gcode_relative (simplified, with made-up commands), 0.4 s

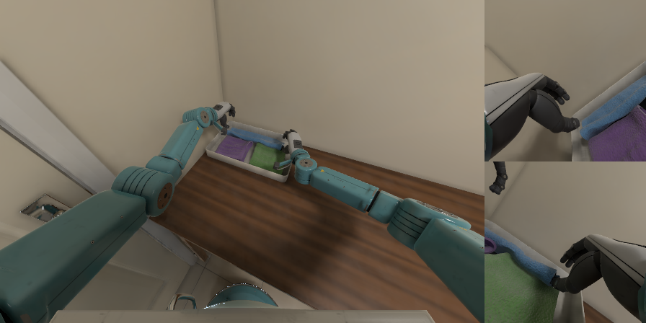R 688 -190 866, 69 11 -72, 72 -17 67, 36, tips 15 22 124, 21 72 125, 4 72 125. L 768 56 930, 45 -23 -87, -80 34 -50, 43, tips 15 -18 125, 21 -76 125, 4 -76 125. Base. Head 0 49. Camera 149 0 1353, 66 0 -75, 0 -100 0

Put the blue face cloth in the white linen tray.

T1 G91 G1 X-3.9 Y0.7 Z-3.4 A0.0 B0.0 C0.0 S24.3
T1 M100 (thumb) 0.0 6.6 0.0
T1 M100 (index) 0.0 -6.7 0.0
T1 M100 (middle) 0.0 -5.4 -0.1
T2 G91 G1 X0.0 Y0.0 Z0.0 A0.0 B0.0 C0.0 S43.5
